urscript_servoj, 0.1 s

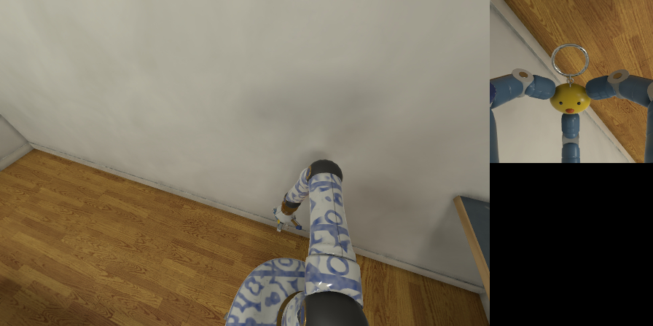R joints 11 84 8 83 -17 9 -93, 526 -15 443, 8 7 -99, -18 98 6, 31, tips 0 -25 132, 21 11 132, -20 11 132. Torso joints 440. Base. Head 2 48. Camera 19 154 1462, 67 2 -74, 4 -100 0
servoj([0.1836, 1.4711, 0.1359, 1.4499, -0.2984, 0.1631, -1.6262])
rq_move(199)
set_thumb([0.000, -0.025, 0.132])
set_index([0.021, 0.011, 0.132])
set_middle([-0.020, 0.011, 0.132])
set_torso([0.440])
set_base([0.000, 0.000, 0.0000])
set_head([0.0351, 0.8394])

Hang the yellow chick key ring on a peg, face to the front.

servoj([0.1835, 1.4764, 0.1359, 1.4450, -0.2995, 0.1625, -1.6260])
rq_move(226)
set_thumb([0.000, -0.023, 0.132])
set_index([0.018, 0.010, 0.130])
set_middle([-0.018, 0.009, 0.131])
set_torso([0.447])
set_base([0.000, 0.000, 0.0002])
